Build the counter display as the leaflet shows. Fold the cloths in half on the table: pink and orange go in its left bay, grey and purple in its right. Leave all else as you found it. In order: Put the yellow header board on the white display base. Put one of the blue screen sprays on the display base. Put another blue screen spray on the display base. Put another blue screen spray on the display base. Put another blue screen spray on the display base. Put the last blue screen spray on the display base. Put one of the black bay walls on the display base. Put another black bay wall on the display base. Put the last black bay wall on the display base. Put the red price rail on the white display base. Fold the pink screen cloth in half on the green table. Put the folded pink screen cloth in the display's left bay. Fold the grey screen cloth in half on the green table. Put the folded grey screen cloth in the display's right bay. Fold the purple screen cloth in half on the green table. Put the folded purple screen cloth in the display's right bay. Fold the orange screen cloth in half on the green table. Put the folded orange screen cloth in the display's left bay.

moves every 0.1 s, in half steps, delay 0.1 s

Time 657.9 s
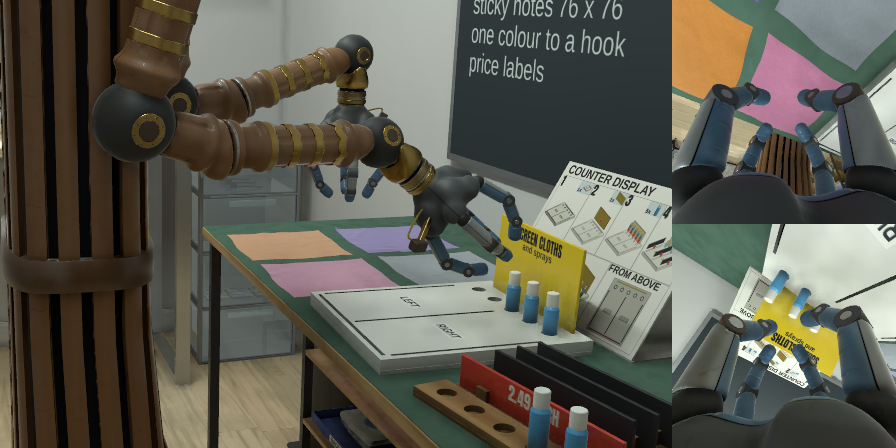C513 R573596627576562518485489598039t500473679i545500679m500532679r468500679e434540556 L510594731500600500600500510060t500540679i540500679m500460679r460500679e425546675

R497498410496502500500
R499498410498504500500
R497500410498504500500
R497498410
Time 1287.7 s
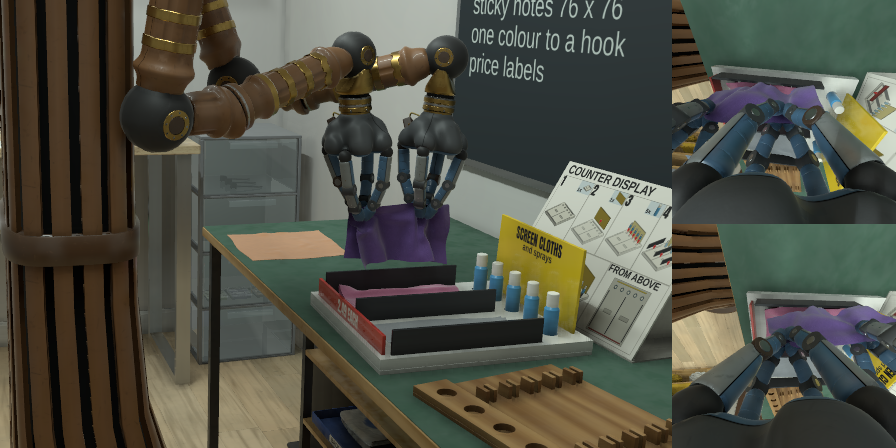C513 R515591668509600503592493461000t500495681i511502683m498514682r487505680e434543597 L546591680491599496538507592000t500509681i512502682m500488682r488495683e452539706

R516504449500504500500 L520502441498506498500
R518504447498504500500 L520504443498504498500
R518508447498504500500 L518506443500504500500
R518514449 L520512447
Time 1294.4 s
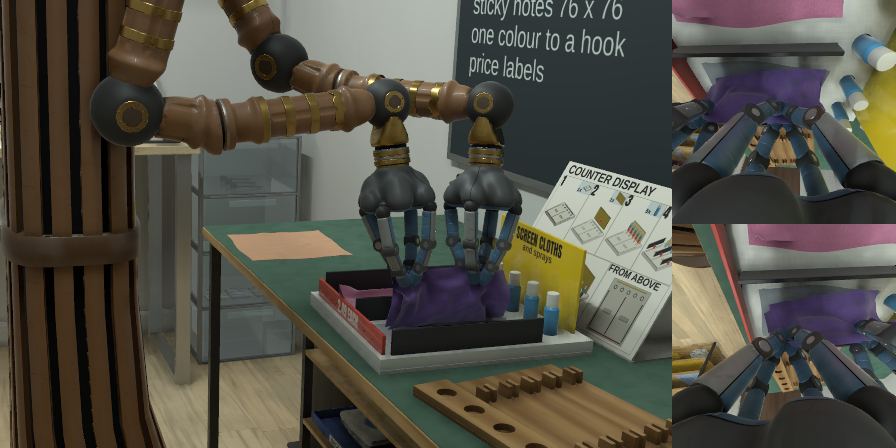C513 R533606619514598487588481457000t500494682i511502683m498513682r487505680e424541594 L565606629496598480546519587000t500509681i512502682m500489682r488495683e474527689

R488470527510502503500 L490468523510502503500
R486472529508502503500 L488470525510502505500
R486472529508502503500e513504491 L488470527510502505500
R488472527508502503500e515504489 L486472527508502503500
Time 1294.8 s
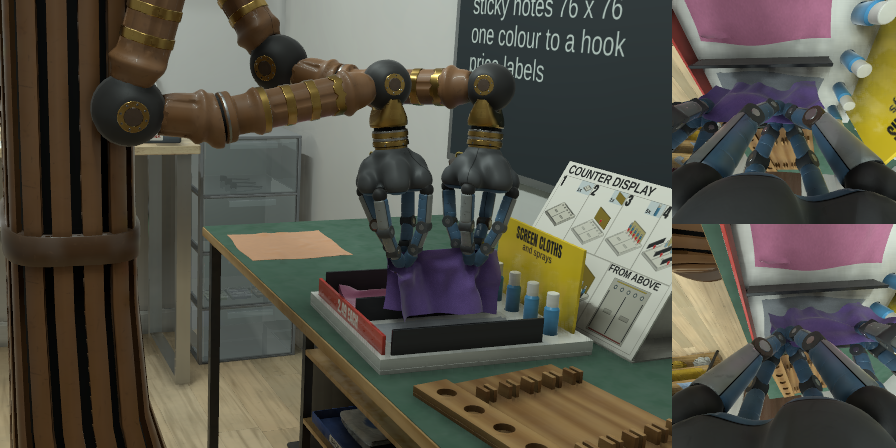C513 R531599625513599493588486454000t500494682i511502683m498513682r487505680e424541594 L563599635494599487547514587000t500509681i512502682m500489682r488495683e474527690

R486474529506502502500 L486476527508502503500
R485476533506502502500 L486478529508502503500
R485484535506502502500 L485482533506502502500
R483488537506502502500 L483488535506502502500
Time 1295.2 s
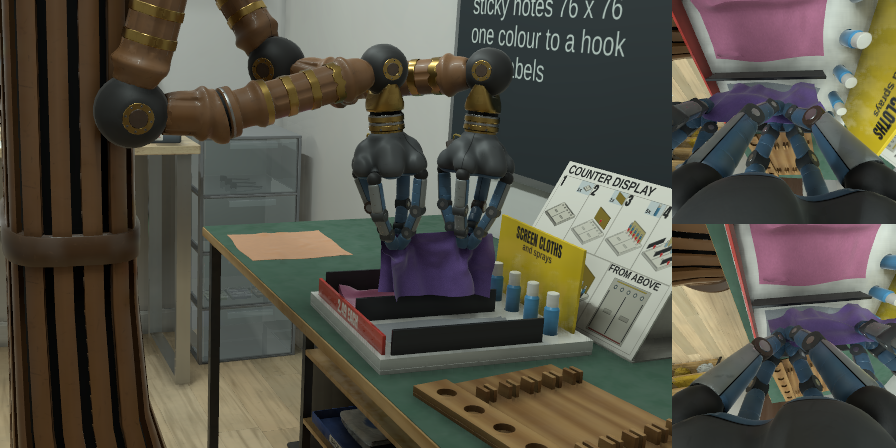C513 R528594632511599498587490452000t500494682i511502683m498513682r488505680e426541593 L560594641493600493548509587000t500509681i512502682m500489682r488495683e472529692

R483492537504500502500 L483494537
R483498537504500502500 L483498537502500502500
R485506533 L483506533502500502500
R488514525 L488514525
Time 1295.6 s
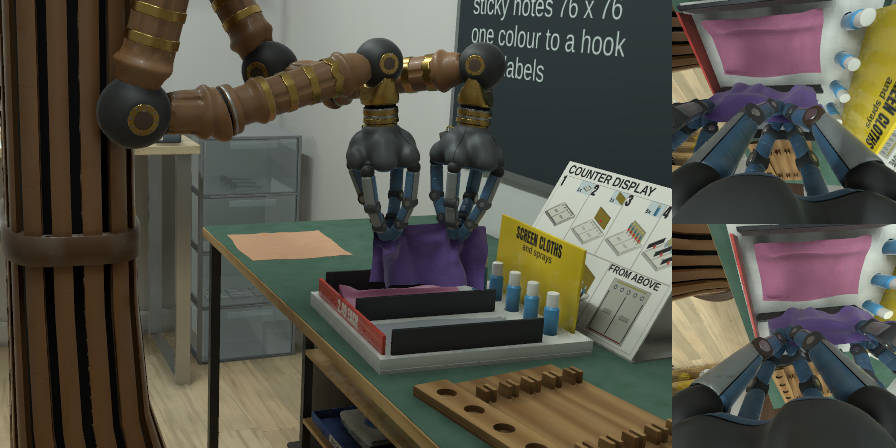C513 R525592640509600501587493451000t500494682i511502683m498513682r488505680e427541594 L557593649491600496548508587000t500509681i512502682m500489682r488495683e469531696

R493524514498500498500 L493524512498500500500
R498530498494498498500 L498530498494500498500
R505526480494498498500 L505526482494500498500
R510518469494500498500 L510518471492500497500
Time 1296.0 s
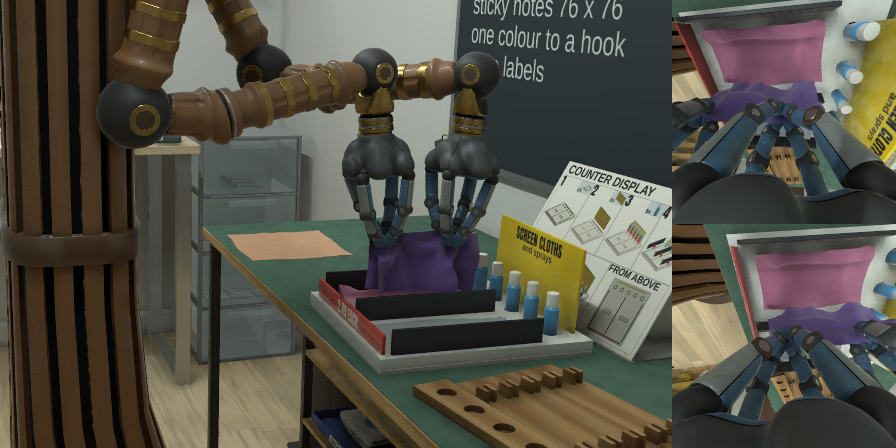C513 R524598643510600499587491452000t500494682i511502683m498513682r488505680e427541593 L556598652491599494548509587000t500509681i512502682m500489682r488495683e466532697

R511516467492502497500 L513514467492500495500
R511516467492500497500 L511516467492500495500
R511518467490500495500 L510516469490500497500
R510518471490500495500 L510518471490500497500
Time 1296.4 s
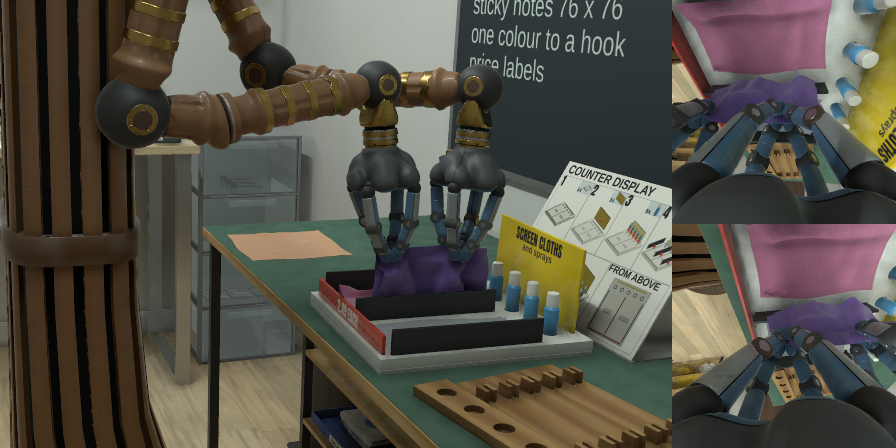C513 R527602635511599494587487452000t500494682i511502683m498513682r488505680e426541593 L559602644493599489549513586000t500509681i512502682m500489682r488495683e469531695

R510520471490500497500 L510518471490500495500
R508522471490500497500 L508520471490500495500
R508522471490500495500 L508522471490498495500
R508522473490500495500 L510522473490498495500
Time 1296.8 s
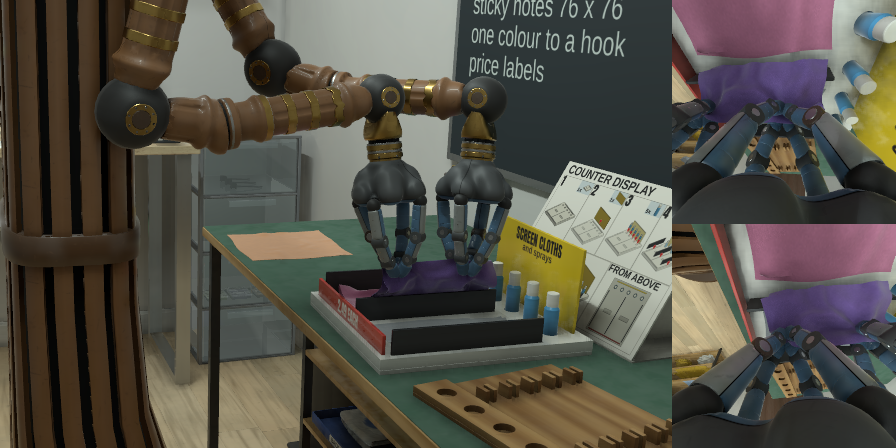C513 R530607628513598487587482453000t500494682i511502683m498513682r488505680e426541592 L562607637495598482549518585000t500509681i512502682m500489682r488495683e471529693

R508524473490500497500 L510522475488500495500
R510524475490500497500 L508524475488500495500
R508524479488500495500 L506524478488500495500
R505522482490500495500 L503522482488500495500
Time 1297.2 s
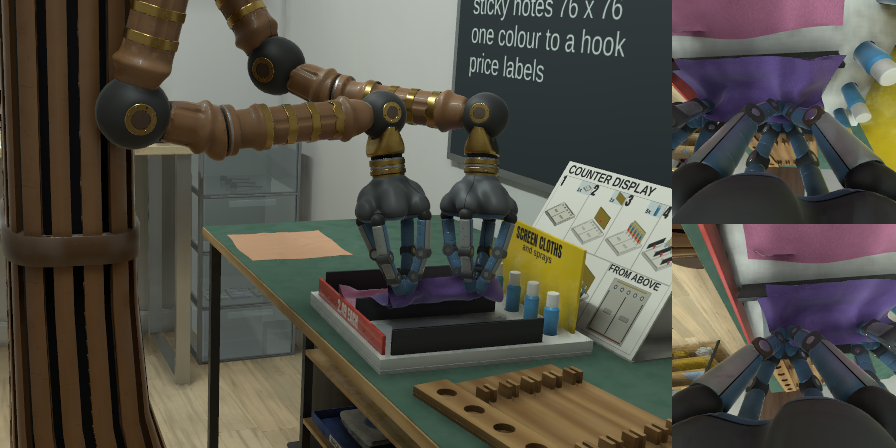C513 R532612621515597480586477455000t500494682i511501683m499513682r488505680e427541592 L564613631497597475549523584000t500509681i512502682m500489682r488495683e473528692

R503516488492500495500 L503518488490500497500
R501514492492500497500 L501514490492500497500
R500510494494500498500 L500508494
R500506496496500498500 L498506496496500498500
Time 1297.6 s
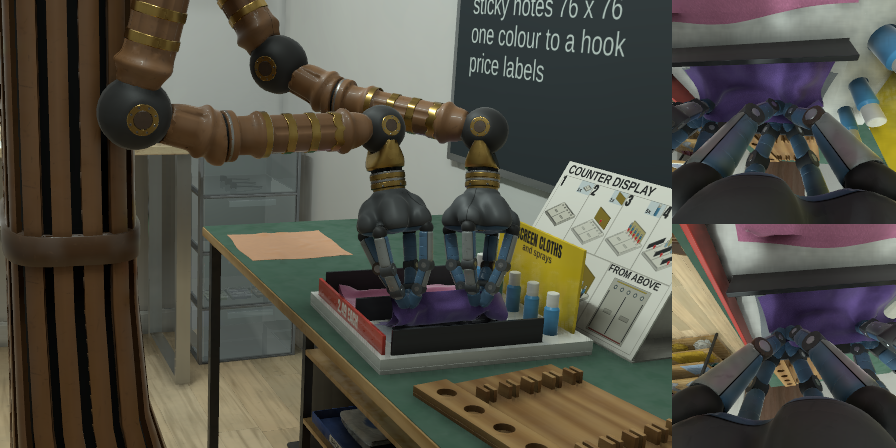C513 R534617618517595473586472457000t500494682i511501683m499513682r488505680e427542592 L566617627499595468550529582000t500509681i512502682m500489682r488495683e473528691

R498502498
L498500502
hold
hold
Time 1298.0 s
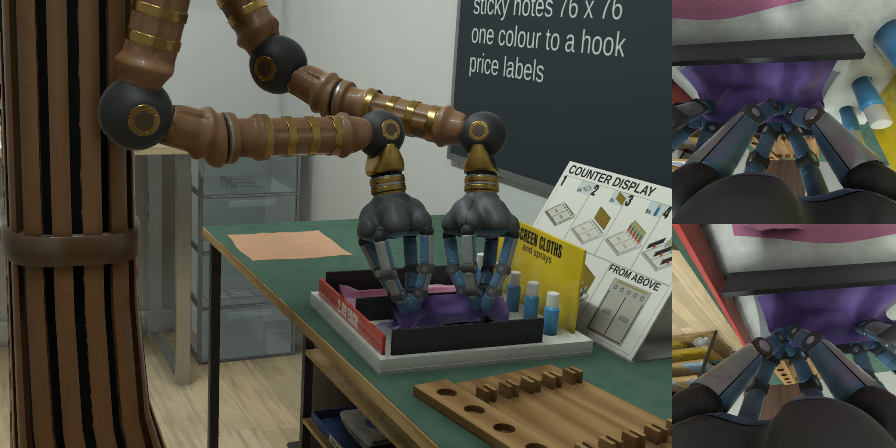C513 R534618617518594472585471457000t500494682i511501683m499513682r488505680e427542592 L566618626500594466550529582000t500509681i512502682m500489682r488495683e473528691

R498500500 L498500500
R500504496 L498502496502500500500
R500506494502500500500 L500504494
R501506492504500502500 L503504492504500500500
R501508488506500502500 L503508488506500500500
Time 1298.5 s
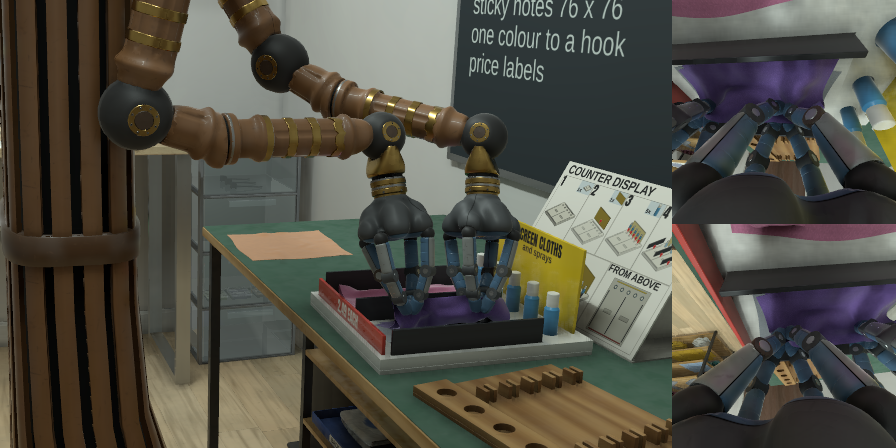C513 R534619616518594472586471457000t500494682i511501683m499513682r488505680e427542592 L566619625499594467550529582000t500509681i512502682m500489682r488495683e474527690

R503510486506500500500 L503510486506500502500
R503510486506500500500 L503510488506500502500
R503510488508500501500 L501510490506500500500
R503508490506500500500 L501508490506500500500
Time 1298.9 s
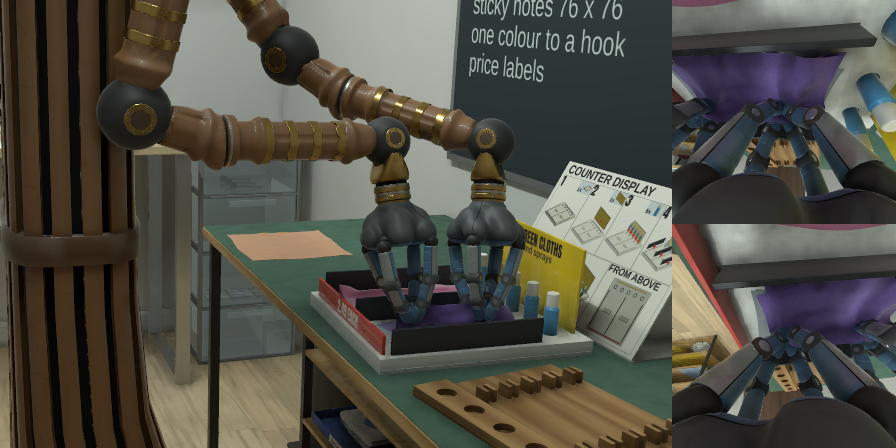C513 R535621613517596477586474456000t500494682i511501683m499513682r488505680e427541592 L567622623498596472549526583000t500509681i512502682m500489682r488495683e479523686

R500506494504500502500 L499504492506500500500
R500504496504500502500 L500502496
R498504498 L498504498502500500500
hold
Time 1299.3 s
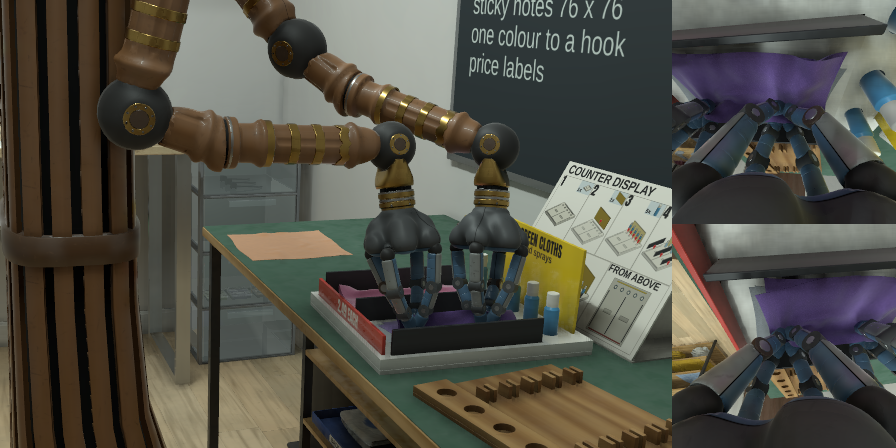C513 R536623612515597481586477455000t500494682i511501683m499513682r488505680e427542592 L568624621497597475549523584000t500509681i512502682m500489682r488495683e482519683

hold
hold
hold
R500498500t500522486i466499477m501468478r529496481 L496498502t500478486i469498478m500532477r535504477
R502498502t500506494i484499488m501484487r514496489 L494498500t500495495i485498488m500514489r516504489
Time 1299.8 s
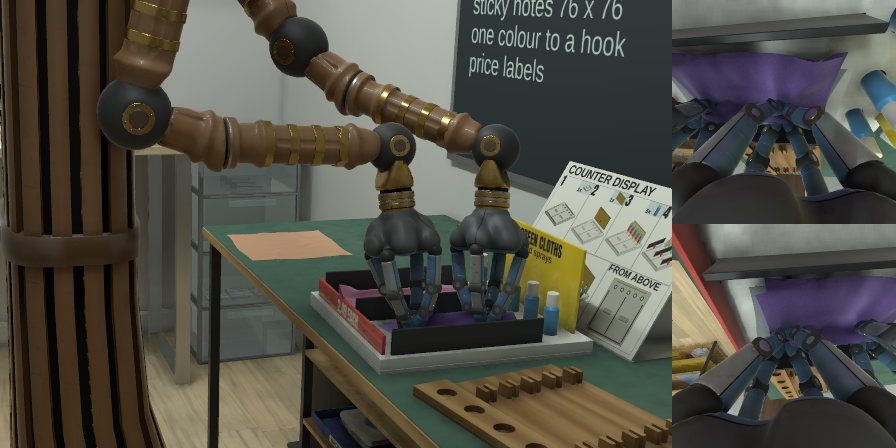C513 R536624611515597481586478455000t500494682i511501683m499513682r488505680e427541592 L568624620497597476549523584000t500509681i512502682m500489682r488495683e483519682

R502498502t500491497i504499496m501504497r496496497 L494496500t500506496i506498497m500492498r494504497
R502498502t500485498i511499497m501511499r490496500 L492496499t500508497i511498499m500486500r488504497
R502496502t500484499i513500498m501512500r489496501 L492496499t500515500i512497499m499488499r487504497
R502494500t500489499i509500499m501508500 L494494500t500511501i508499500r491502498
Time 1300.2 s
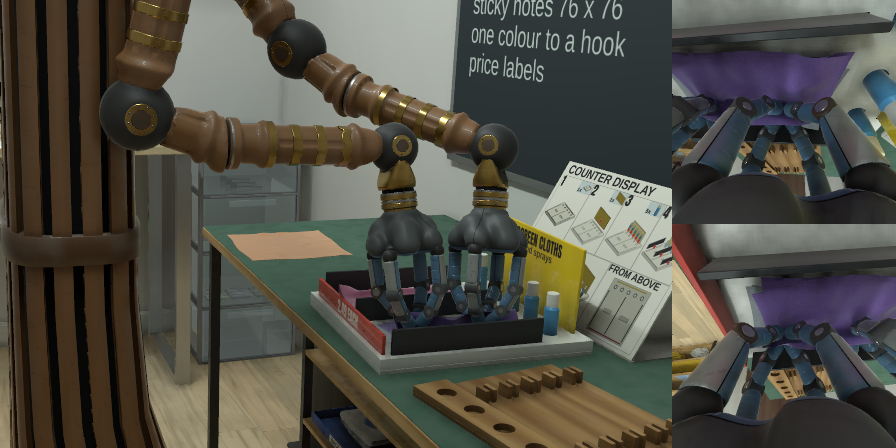C513 R537624612515597481586477455016t500483679i517500679m499518679r482501678e428542592 L567624620497597476549522584015t500515677i519501679m500480680r482499679e482520683

R502490498498500500500t500497500i504500500r497499501 L496490498498500500500t500505501i503500500m500499499r497501500
R500486496496500498500t500501500 L498486496496500500500i500500501
R500480494496500498500i499500500r501500500 L500480496496500500500
R498478494496500500500m500499501 L500476496496500498500i499500500
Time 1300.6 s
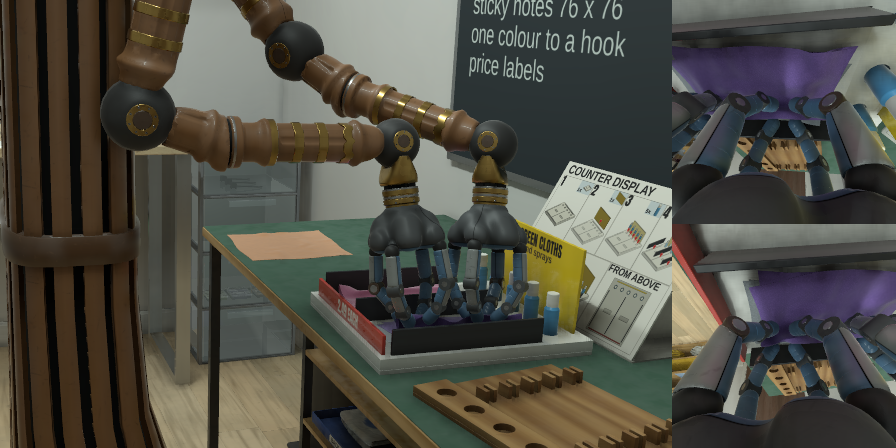C513 R538621610516596479586476455026t500477679i524500679m500523678r477500679e428542592 L567621619497596474549524584026t500523679i523500679m500477679r477500679e481521684

R498472498 L498472496
R498468502 L498468500
R495462508502500500500 L495462508502500502500
R493456514508500503500 L491456515508500503500
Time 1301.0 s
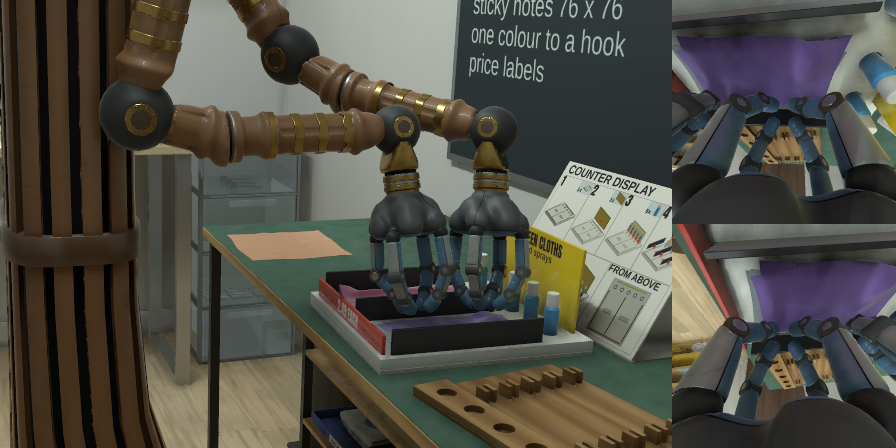C513 R538615610516596478586476455025t500477679i523500678m500523679r477500679e428542592 L567615619498596473549524584026t500523679i523500679m500477679r477500679e479523685

R491450519512500503500 L490450521512500505500
R488446523516500505500 L488446523516500505500
R488450527518500505500 L488448525518500505500
R488456525516500505500 L488456525517500507500
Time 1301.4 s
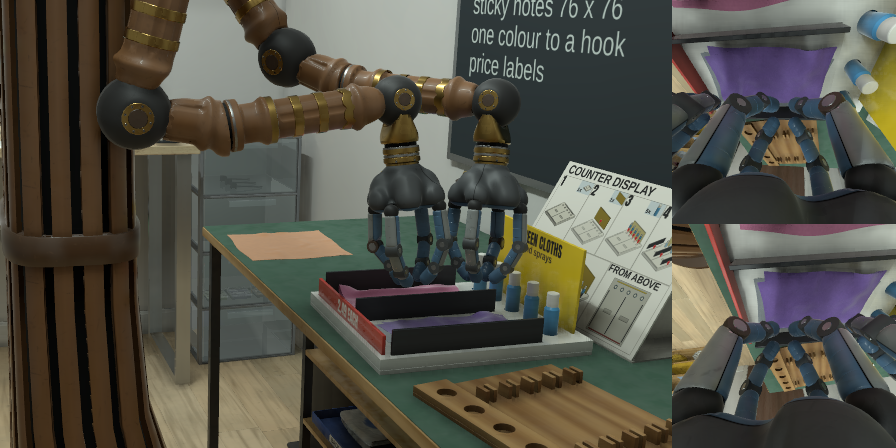C513 R536604615514598489587482453025t500477679i523500678m500522679r477500679e427541592 L565604624496598482549517586026t500523679i523500679m500477679r477500679e478524687

R490466521512500505500 L488466521514500507500
R493476517510500505500 L493474517512500505500
L495486510
R498496504
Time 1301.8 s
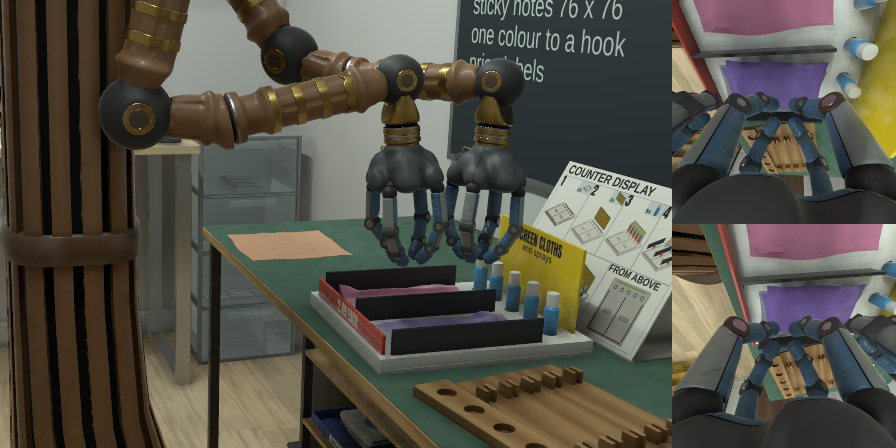C513 R534597620511599497587489452025t500477679i523500678m500522679r477500679e427542593 L564598628493599492548511587026t500523679i523500679m500477679r477500679e479523687

hold
L496498502
hold
B500508500
L498498502 B500523500
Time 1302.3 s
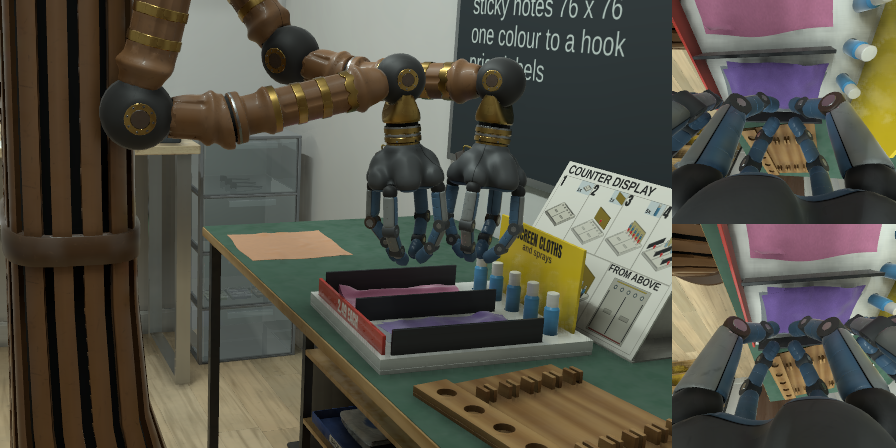C513 R534597620510599497587490452025t500477679i523500678m500522679r477500679e428542593 L564598628492599492548511587026t500523679i523500679m500477679r477500679e479523687

B500538499
B500548500
B500554500
R496498502 B500554500
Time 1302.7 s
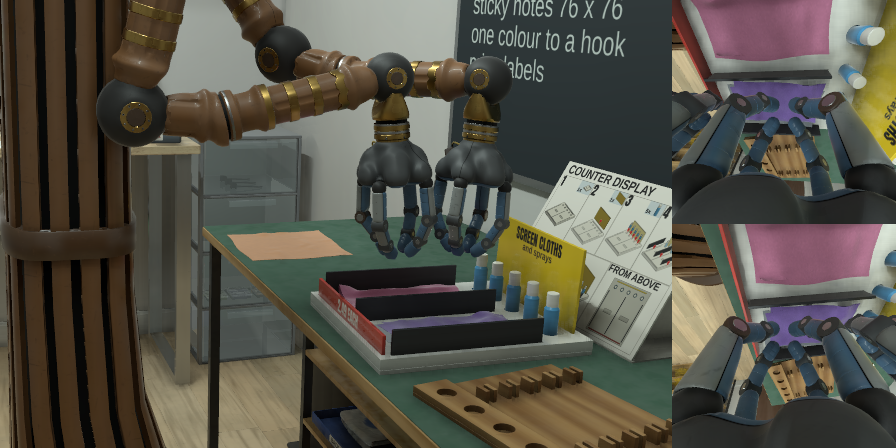C513 R529598633510599498587490452025t500477679i523500678m500522679r477500679e422542607 L558598642492599493548510587026t500523679i523500679m500477679r477500679e473523701

B500548500
B500538500
B500524500
hold
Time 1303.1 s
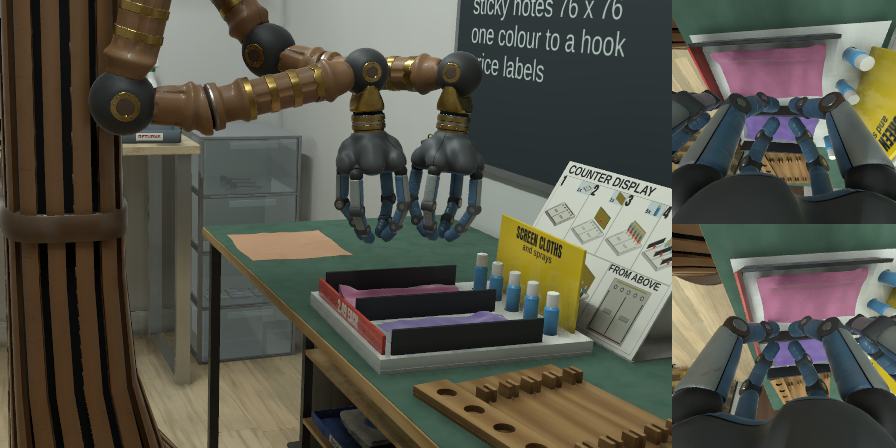C513 R521597655511599497587489452025t500477679i523500678m500522679r477500679e415542627 L551597663492599492548511587026t500523679i523500679m500477679r477500679e467523720

hold
hold
hold
hold
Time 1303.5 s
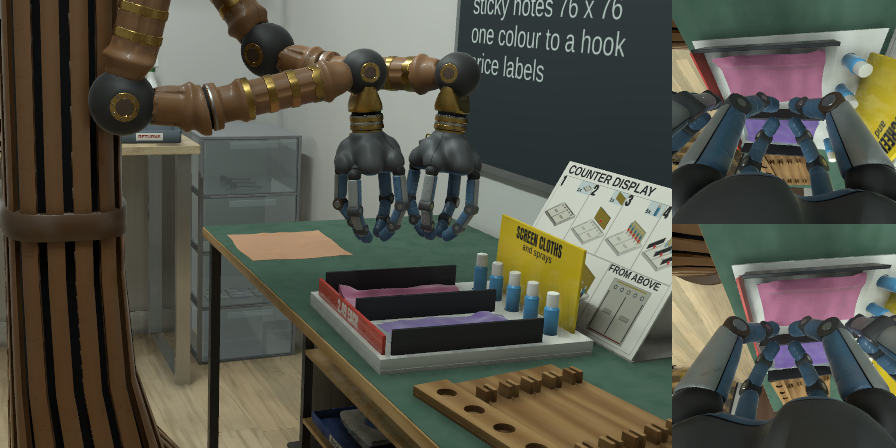C513 R521598655510599497587490452025t500477679i523500678m500522679r477500679e414542629 L550598663492599492548511587026t500523679i523500679m500477679r477500679e466523722

hold
hold
hold
hold
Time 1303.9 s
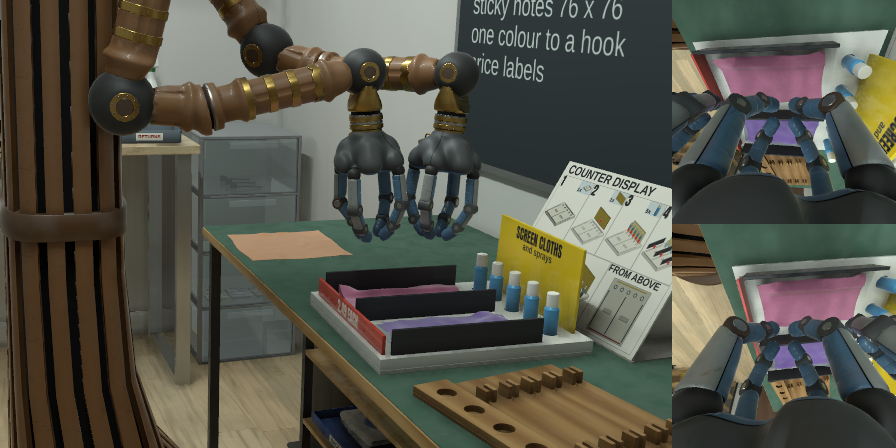C513 R521597656510599497587489452025t500477679i523500678m500522679r477500679e414542629 L550598665492599492548511587026t500523679i523500679m500477679r477500679e466523723

hold
R491498509502500498500t500497500i503500501m500503500r497500500 L495496512t500504500i504500500m500496500r497500500
R484496521502498498500t500491500i509500501m500509500r492500500 L494494526502498500500t500509500i509500500m500491500r491500500
R480494529504496498500t500486500i514500501m500514500r486500500 L491492537502496502500t500514500i514500500m500486500r486500500
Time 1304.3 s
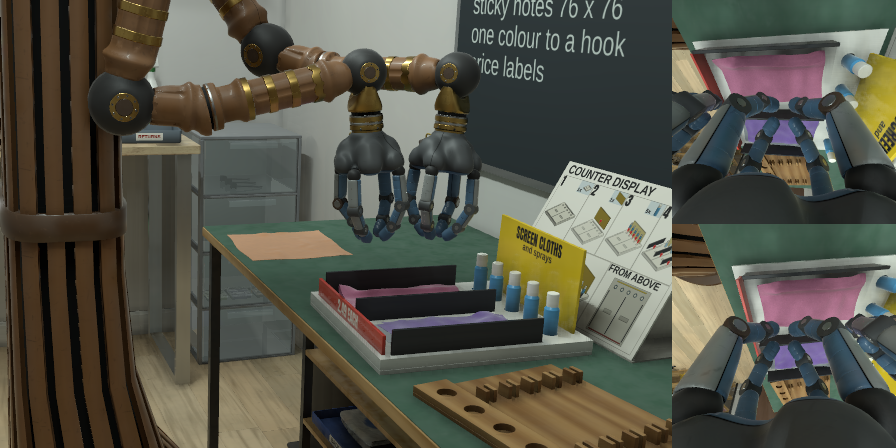C513 R520598656511599498587490452026t500477679i523500678m500523679r477500679e413541629 L550598665492599492548511587027t500524679i523500679m500477679r476500679e465523723

R477490532504494498500t500484500i517500500m500517500r483500500 L493490544502494504500t500515500i516500500m500484500r484500500
R473490538506490498500 L490490555504492504500
R471490542506488498500r493500500 L485490563504490504500
R470488550504486496500 L478490575504486506500
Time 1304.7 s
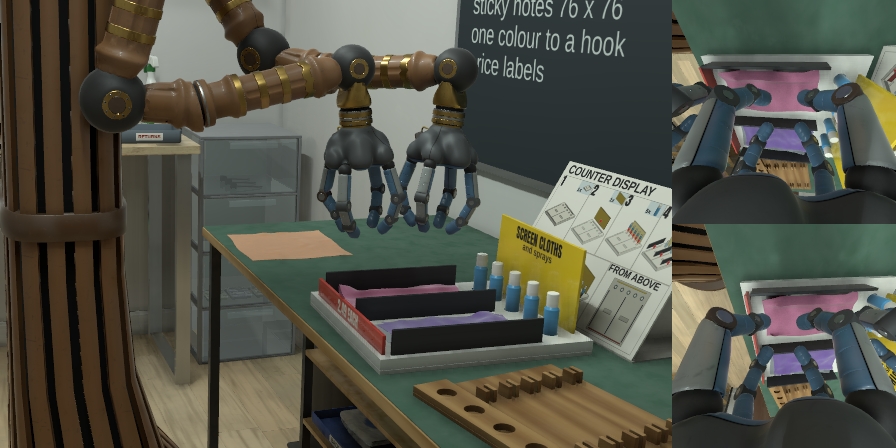C513 R516596663512599502589490456060t500459679i539500679m500539679r460500679e410540628 L549596675490599494544510589060t500541679i539500679m500461678r461500679e463526727

R470490558504482496500 L472490582502482506500
R472492558504478498500 L465492586500478504500
R476494556502474498500 L461494587500474504500
R480494553502472498500 L459494585500472504500
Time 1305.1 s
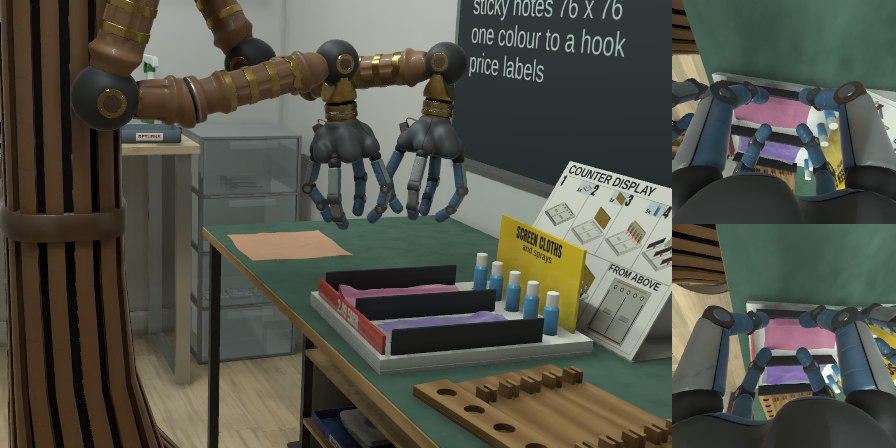C513 R510594675513599507594489469064t500458679i542500679m500542679r458500679e408540626 L543594692488599493531511595064t500542679i542500679m500458679r458500679e455532735

R482494551502470498500 L458496581500470504500
R482496549502470498500 L456498579500470504500
R482498549502468498500 L454498581500470504500
R484498551502468498500 L452498581500468502500
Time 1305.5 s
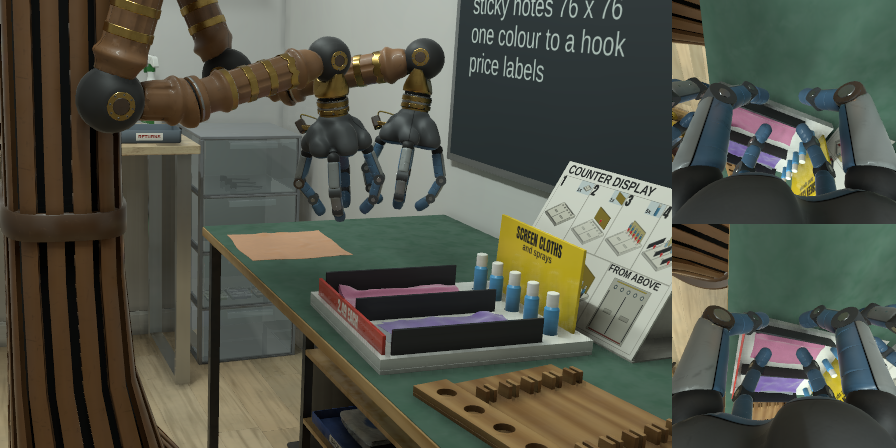C513 R507593687513599510599488491064t500458679i542500679m500542679r458500679e411540625 L535593710488599489508512599064t500542679i542500679m500458679r458500679e443538741

R484498551502470500500 L452500579500468500500
R484498553502470500500 L452500577502470502500
R484500553500468500500 L450502576502470502500
R484502551500468500500 L448502574500468502500
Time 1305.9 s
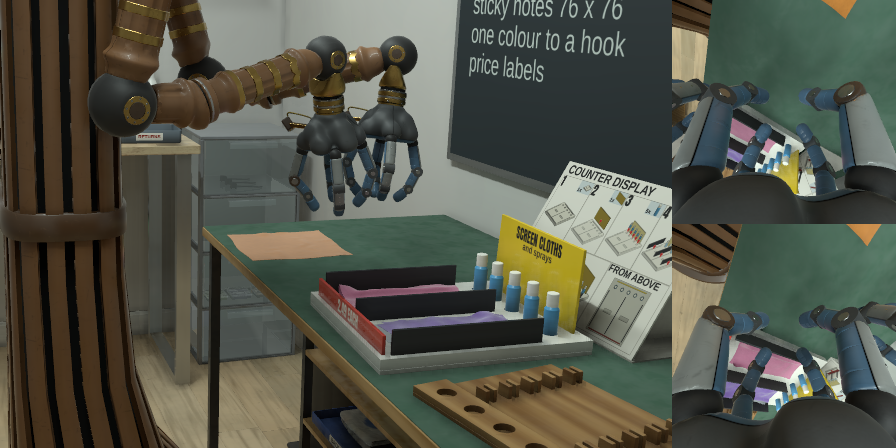C513 R503593699511598514598487515064t500458679i542500679m500542679r458500679e416542625 L525593728490599486484513598064t500542679i542500679m500458679r458500679e429542744

R484502551502468500500 L447504570500468502500
R484502553502468500500 L447504570502468500500
R484504553500470502500 L447504568502468500500
R484504555500470502500 L445504568502470502500
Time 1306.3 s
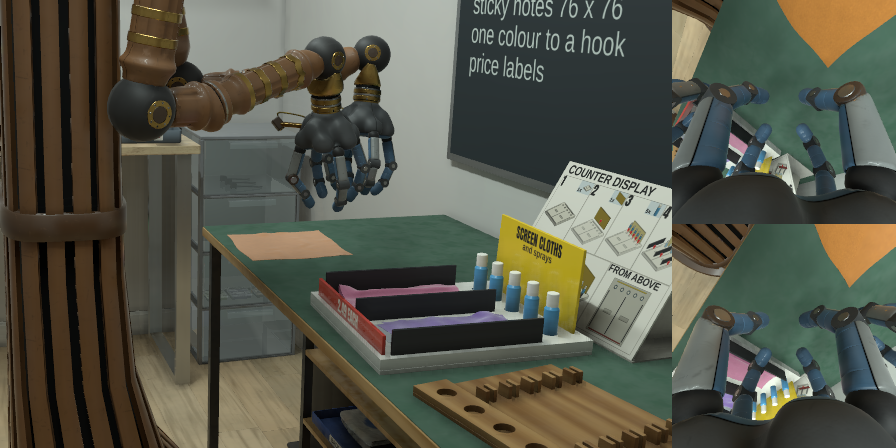C513 R500594711507598516591487539064t500458679i542500679m500542679r458500679e424544626 L514594745494598484460513591064t500542679i542500679m500458679r458500679e416545745

R484504559502468500500 L443506568500470502500
R483506561502468500500 L441506568500470500500
R481506565502468500500 L441506570502470500500
R481504567502470500500 L441508570502468502500
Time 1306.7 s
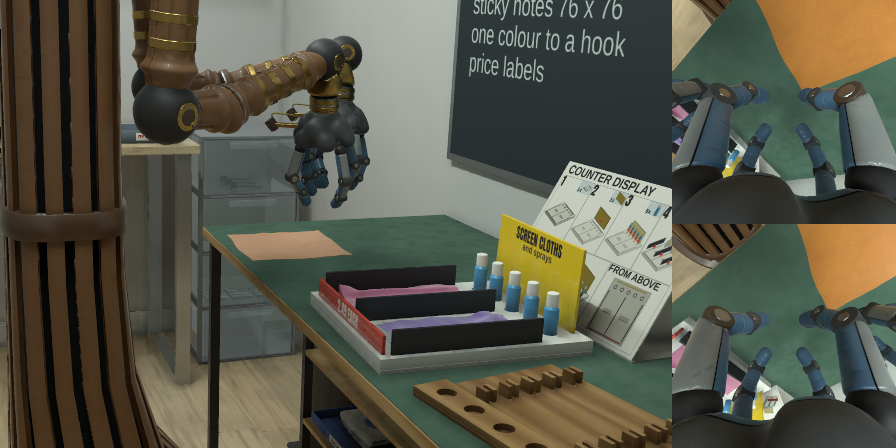C513 R497595724502599517579488560064t500458679i542500679m500542679r458500679e433545631 L502595760498598482440513579064t500542679i542500679m500458679r458500679e405546745

R481506569500470500500 L441508568500468502500
R481508569500470500500 L441508566500470500500
R479510571502470500500 L441512566502470500500
R476512572502472500500 L439514566502472500500
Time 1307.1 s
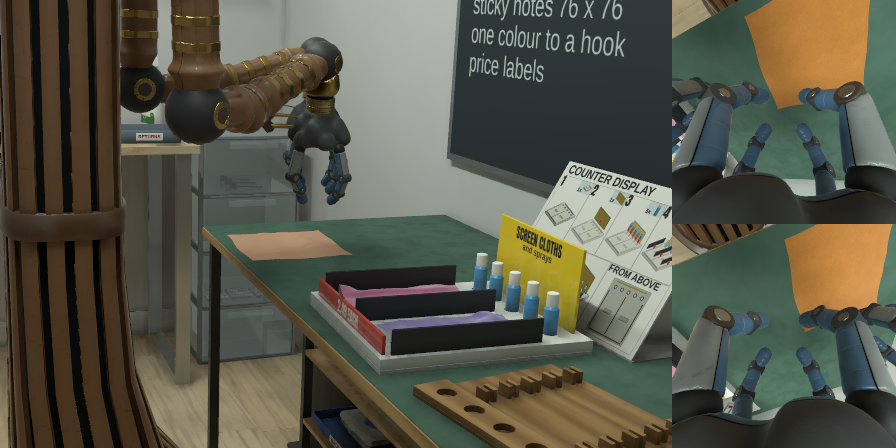C513 R493597740499599516563488577064t500458679i542500679m500542679r458500679e445545638 L489597776502598482422513562064t500542679i542500679m500458679r458500679e396545743

R475516570502474500500 L441516564502474500500
R475522562502478502500 L448522556502480500500
R476526552502484502500 L456526545500486502500
R479528539504490500500 L467528534502490502500
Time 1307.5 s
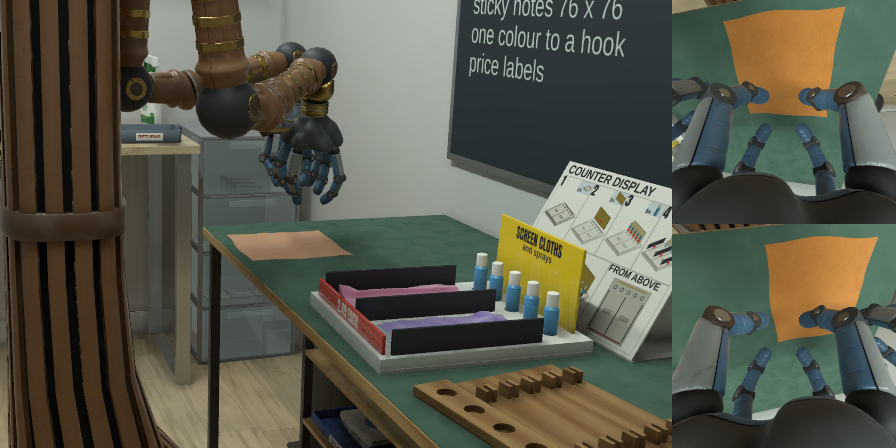C513 R488601756495599515547489588064t500458679i542500679m500542679r458500679e457544647 L477601791506598483412513546064t500542679i542500679m500458679r458500679e390545741

R484530525504496500500 L476530522502494500500
R489524513502498500500 L483526513
R491518507502498500500 L489518507502498500500
R494510504 L496508504
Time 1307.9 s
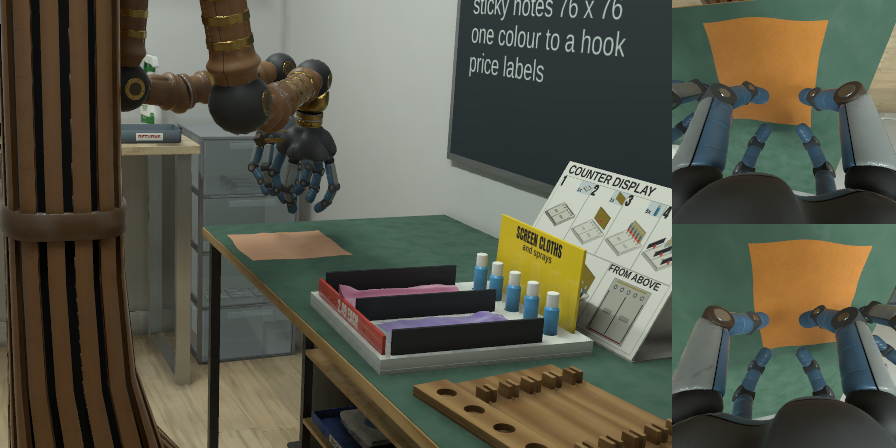C513 R485608763494599516542488590064t500458679i542500679m500542679r458500679e460542652 L472608797506598483410513541064t500542679i542500679m500458679r458500679e389545740

L498500500
hold
hold
hold
hold
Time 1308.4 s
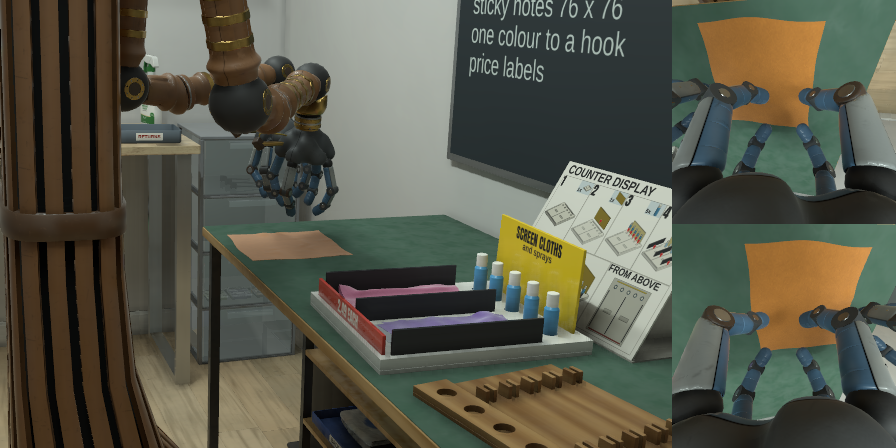C513 R484609764494598516542488590064t500458679i542500679m500542679r458500679e460542652 L471609798506599484409512540064t500542679i542500679m500458679r458500679e389545740

hold
R500498496 L500498496
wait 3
R498506498 L498506496
R498516496 L498516496
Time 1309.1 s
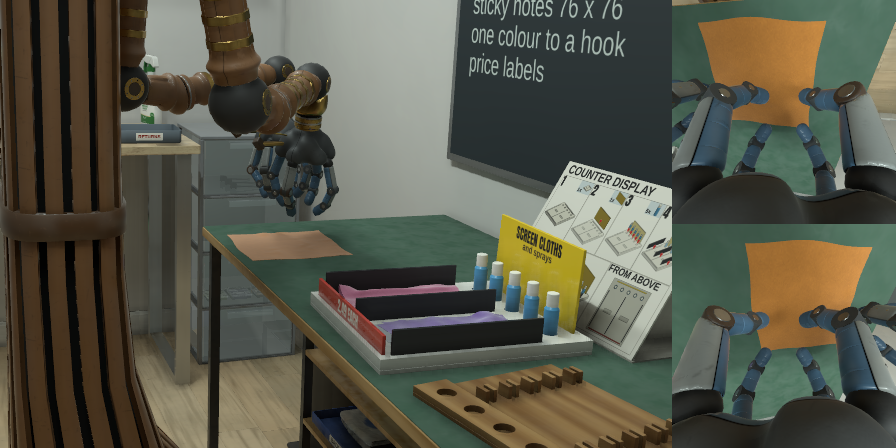C513 R484609764494598516542488590064t500458679i542500679m500542679r458500679e460542652 L471609798506599484409512540064t500542679i542500679m500458679r458500679e389545740

R498526494 L500526494
R501536492 L500536494
R500544494 L500544494
R500552494 L500550494
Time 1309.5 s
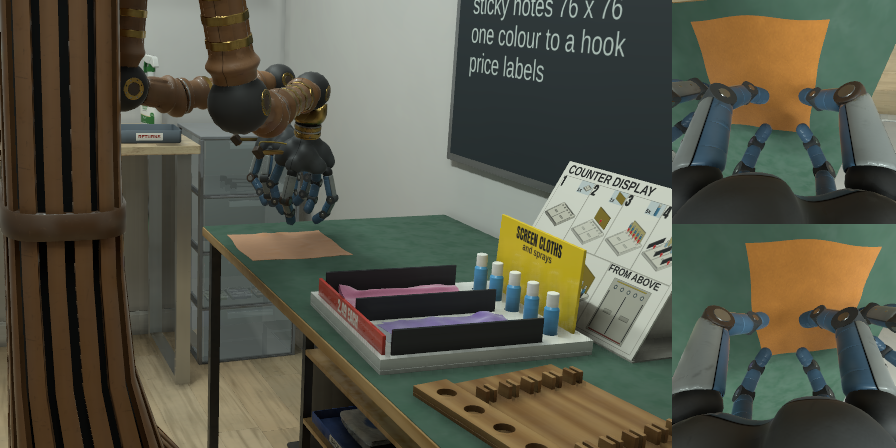C513 R484615763494598516542488590064t500458679i542500679m500542679r458500679e460543651 L471615797506599484409512540064t500542679i542500679m500458679r458500679e389545740

R498552496 L498552496
R498548496 L498548496
R500536496 L498536496
R500526496 L498526496
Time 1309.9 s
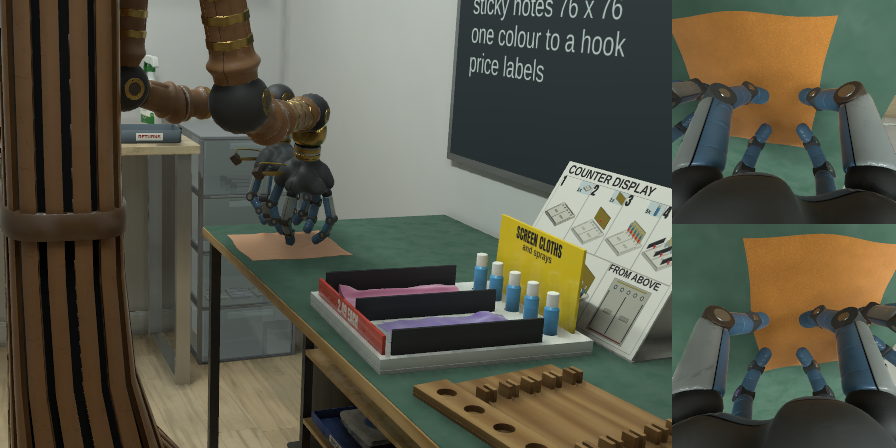C513 R484627763494599516542488590064t500458679i542500679m500542679r458500679e460542652 L471627797506598484409512540064t500542679i542500679m500458679r458500679e389545740

R500518498 L500518498
R498514498 L498512498
R498508498 L498508498
R500506498 L498508498
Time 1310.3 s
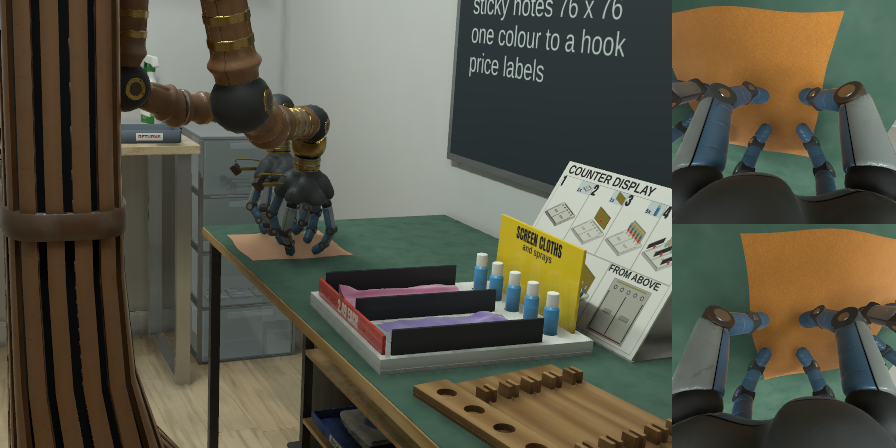C513 R484632763494598516542488590064t500458679i542500679m500542679r458500679e460542653 L472632797506599484409512540064t500542679i542500679m500458679r458500679e390545741

R500504498
Lr499500500
hold
Lt500501501
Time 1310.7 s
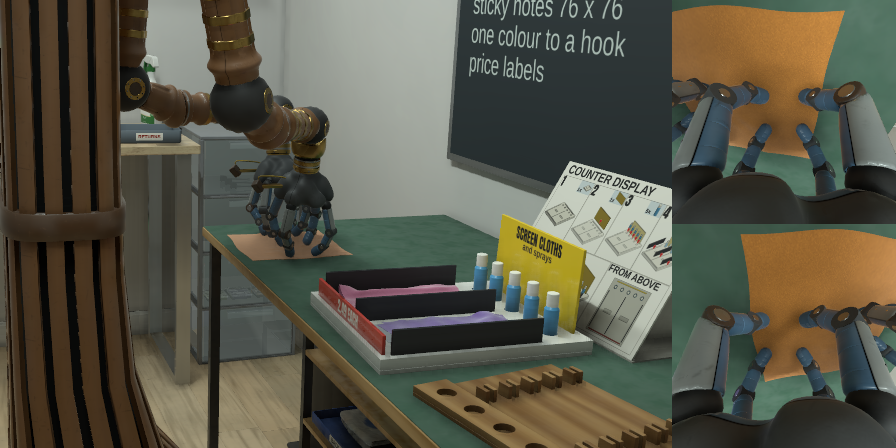C513 R484633762494599516542488590064t500458679i542500679m500542679r458500679e461542653 L471633797506599484409512540063t500541678i542500679m500458679r458500678e390545741

R500502498t500502501i497500500m500496500r502500501 Lt500499501i497500500m500502500r502500501
R500502496t500504500i495500500m500494500r504500500 Lt500496500i495500500m500504500r504500500
Rt500505500i495500500r505500500 L498502500t500496500m500504500
R502504494t500505500i495500500m500494500r506500500 L498502502t500495500i495500500m500504500r505500500
R502502494t500505500i495500500m500494500r505500500 L498502502t500496500i495500500m500504500r504500500
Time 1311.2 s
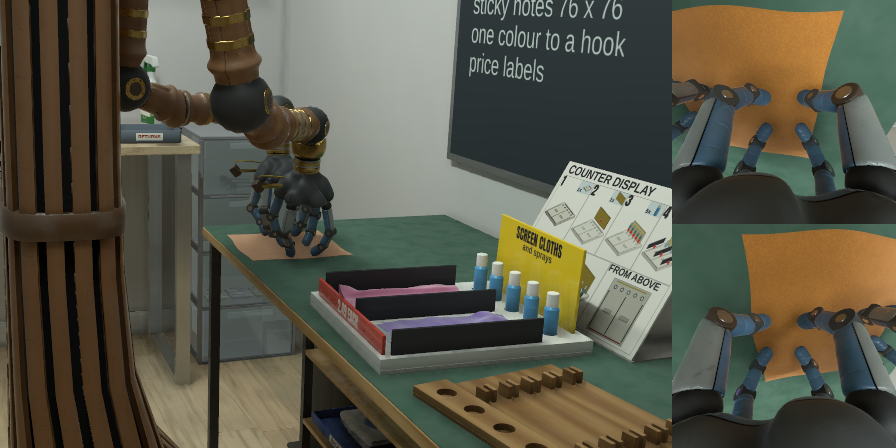C513 R484633762494599516542488590056t500462679i538500679m500537679r461500679e461542653 L471633797506599485409512540057t500538678i538500679m500461679r461500679e390545741

R500502494t500504500i495500499m500494499r505499500 L498502502t500496500i495500500m500504500r504501500
R500502494t500504500i494500500m500494499r505499500 L496502502t500496500i495500500m500504500r504501500
R500502494t500504500i495500500m500494500r505499500 L496502502i495500500m500505500r504501500
R501502492t500504500i495500500r505500500 L496502502t500497501i495500500r504501501
